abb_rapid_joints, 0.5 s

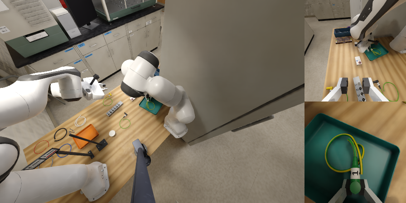R joints -112 -39 123 146 64 68 -10, 364 -293 26, -46 35 -82, 61 79 0, 11. L joints 24 -2 7 136 85 47 57, 487 5 296, 2 -86 -52, -100 -2 0, 26. Camera -104 -36 897, 42 -27 -86, -54 -84 0
T_ROB_R: MoveAbsJ [-112.5,-38.5,122.5,146.4,63.5,67.7,-9.6], vmax, fine, tool0;
T_ROB_R: g_MoveTo 11.2;
T_ROB_L: MoveAbsJ [23.6,-1.9,6.6,136.0,85.4,47.3,56.7], vmax, fine, tool0;
T_ROB_L: g_MoveTo 26.3;

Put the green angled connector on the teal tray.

T_ROB_R: MoveAbsJ [-112.6,-39.0,123.1,146.4,64.3,67.3,-9.9], vmax, fine, tool0;
T_ROB_R: g_MoveTo 26.1;
